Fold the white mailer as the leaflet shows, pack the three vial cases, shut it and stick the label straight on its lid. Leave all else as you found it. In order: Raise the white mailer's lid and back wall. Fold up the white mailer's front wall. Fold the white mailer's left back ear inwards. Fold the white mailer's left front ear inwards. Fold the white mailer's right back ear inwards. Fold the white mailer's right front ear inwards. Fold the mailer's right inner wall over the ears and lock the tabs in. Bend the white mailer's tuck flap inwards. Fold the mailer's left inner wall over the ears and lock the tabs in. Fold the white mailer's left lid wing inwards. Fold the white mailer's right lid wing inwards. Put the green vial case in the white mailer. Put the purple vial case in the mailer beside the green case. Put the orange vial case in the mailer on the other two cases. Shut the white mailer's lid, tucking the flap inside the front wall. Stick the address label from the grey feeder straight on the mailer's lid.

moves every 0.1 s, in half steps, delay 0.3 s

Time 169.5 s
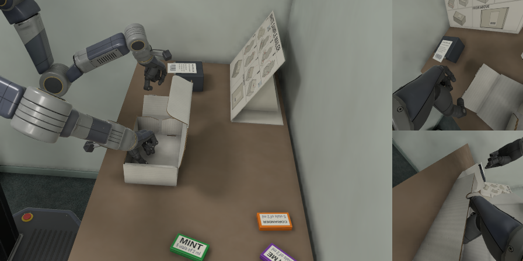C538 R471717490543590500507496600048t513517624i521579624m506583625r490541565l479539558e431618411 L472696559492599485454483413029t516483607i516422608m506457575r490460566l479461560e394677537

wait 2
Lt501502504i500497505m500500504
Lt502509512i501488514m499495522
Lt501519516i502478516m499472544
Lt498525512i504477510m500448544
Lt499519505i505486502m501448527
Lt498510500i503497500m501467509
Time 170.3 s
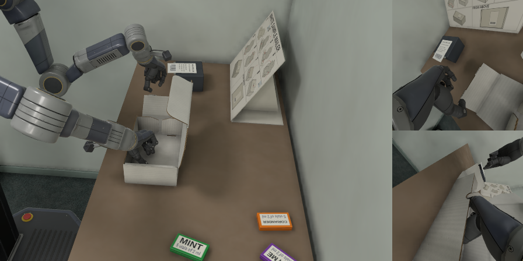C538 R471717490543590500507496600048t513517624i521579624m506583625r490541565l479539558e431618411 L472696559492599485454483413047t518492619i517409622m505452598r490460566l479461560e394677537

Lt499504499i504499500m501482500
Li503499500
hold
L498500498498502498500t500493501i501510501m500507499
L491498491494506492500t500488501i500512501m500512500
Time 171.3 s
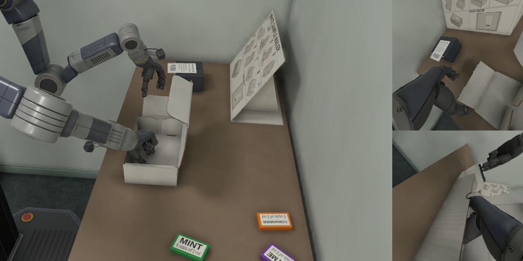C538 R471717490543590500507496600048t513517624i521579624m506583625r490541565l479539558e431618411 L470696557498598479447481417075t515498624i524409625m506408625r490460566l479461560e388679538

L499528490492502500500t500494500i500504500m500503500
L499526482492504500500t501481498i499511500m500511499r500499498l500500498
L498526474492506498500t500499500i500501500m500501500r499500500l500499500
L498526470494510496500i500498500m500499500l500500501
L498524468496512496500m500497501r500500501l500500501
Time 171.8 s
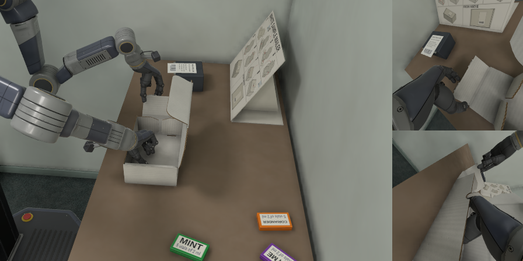C538 R471717490543590500507496600048t513517624i521579624m506583625r490541565l479539558e431618411 L469703553499595470444474421051t515484624i524419625m506418625r491460566l479461559e384680539

L496514470498518494500
L494498474502526492500
L493488480503534490500
L495486484505536488500r500500501
L497486488505536488500i501502501
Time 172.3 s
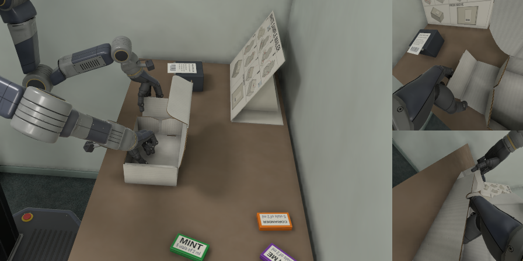C538 R471717490543590500507496600048t513517624i521579624m506583625r490541565l479539558e431618411 L467706546499595468432476431057t515489624i523416625m506418626r490460566l479461560e377681542

L497486488505536490500i501503501
L497486490503536490500i501503500
L498490492503536490500
L500490492503536490500
L500490492502536492500i500503500
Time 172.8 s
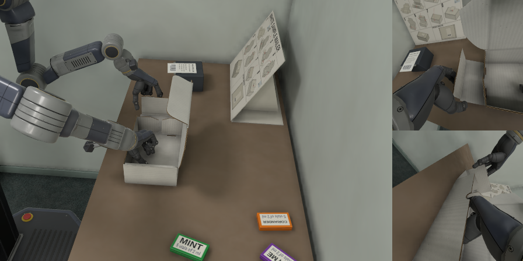C538 R471717490543590500507496600048t513517624i521579624m506583625r490541565l479539558e431618411 L466702543499596473409488461057t515489624i524417626m506418626r490460566l479461560e372682544

L500492492502536492500
L502494492501538490500
L502494494501538490500
L502496494499536490500
L504496494499536488500i501503500
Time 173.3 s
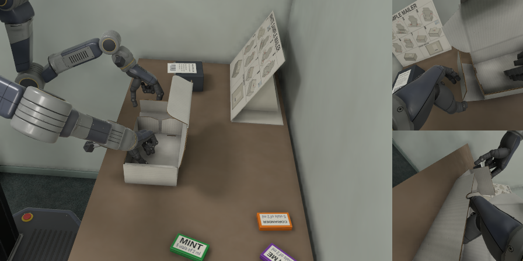C538 R471717490543590500507496600048t513517624i521579624m506583625r490541565l479539558e431618411 L466699541499597476400498494057t515489624i523417626m506418626r490460566l479461560e371682545

L504498492501536488500
L504498492501536488500
L506498492501536488500
L508498494501536488500i501500500
L508498492501536488500
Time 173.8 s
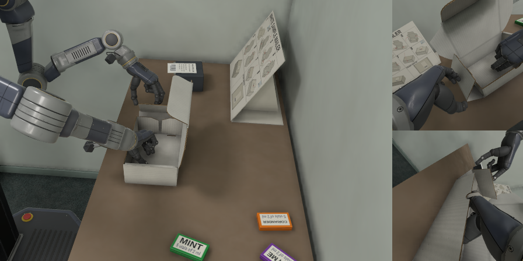C538 R471717490543590500507496600048t513517624i521579624m506583625r490541565l479539558e431618411 L466698539502597476403508525056t515489624i524420626m506418626r490460566l479461560e373682544

L508498492503536488500i500498500
L508498492505536488500
L507498490505536488500i500498500
L509498489505536488500i501497500
L509498489505534490500
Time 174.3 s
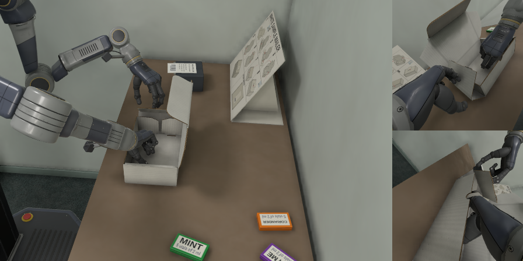C538 R471717490543590500507496600048t513517624i521579624m506583625r490541565l479539558e431618411 L468697538506597477419518556055t515489624i524420625m506418626r490460566l479461560e379681543

L509498489505534490500i501497500
L509498489507536488500i500497500
L511498487509536487500
L511496485509534489500
L511496485509534491500
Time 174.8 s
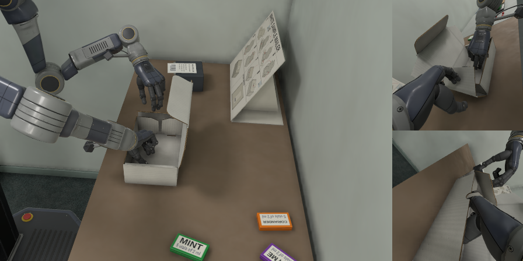C538 R471717490543590500507496600048t513517624i521579624m506583625r490541565l479539558e431618411 L471696535511598481448522582056t515489624i524418625m506418626r490460566l479461560e388679544

L511496485511534491500e536488494
L511494483513534491500
L511494481513534491500
L511496483513534491500
L509496487509528491500
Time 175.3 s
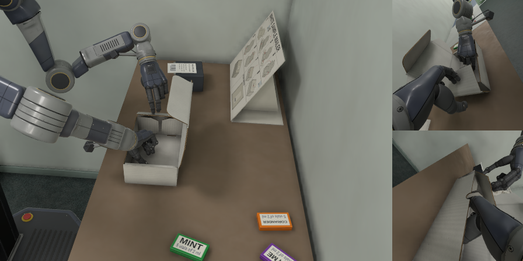C538 R471717490543590500507496600048t513517624i521579624m506583625r490541565l479539558e431618411 L473694531514598486476517596057t515489624i524418625m506418626r490460566l479461560e397676543

L504498494506514496500
L502500498
L502502498500500500500
hold
L502506494502502500500
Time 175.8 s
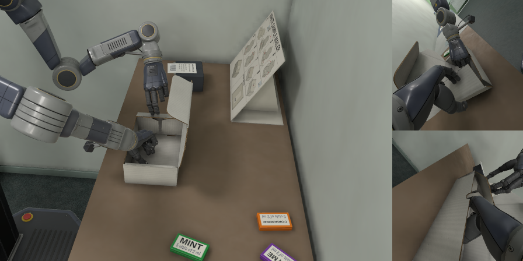C538 R471717490543590500507496600048t513517624i521579624m506583625r490541565l479539558e431618411 L475693529517598491496510599057t515489624i524418625m506418626r490460566l479461560e402674544

L503520482510510495500
L502532474516514493500
L501538478514510493500
L501540486510504493500
L500540498508502496500
L500542508508500498500
